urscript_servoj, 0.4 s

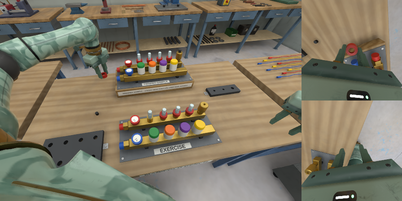R joints 99 57 -93 99 -123 108 33, 488 -314 1023, 0 0 -100, -42 -91 0, 45. L joints 86 67 -78 84 121 -111 -39, 492 468 1003, 0 2 -100, 100 -3 0, 34. Torso joints 349. Base. Head 24 50. Camera 133 31 1381, 59 26 -77, 40 -92 0
servoj([1.7331, 0.9923, -1.6297, 1.7334, -2.1440, 1.8792, 0.5723]) # right
rq_move(151) # right
servoj([1.4965, 1.1713, -1.3676, 1.4662, 2.1130, -1.9450, -0.6812]) # left
rq_move(177) # left
set_torso([0.349])
set_base([0.000, 0.000, 0.0000])
set_head([0.4131, 0.8714])

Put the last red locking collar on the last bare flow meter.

servoj([1.7320, 0.9927, -1.6296, 1.7338, -2.1443, 1.8778, 0.5730]) # right
servoj([1.6325, 1.1725, -1.4433, 1.7728, 2.2497, -2.0453, -0.3167]) # left
rq_move(198) # left
set_base([0.000, 0.000, -0.0001])
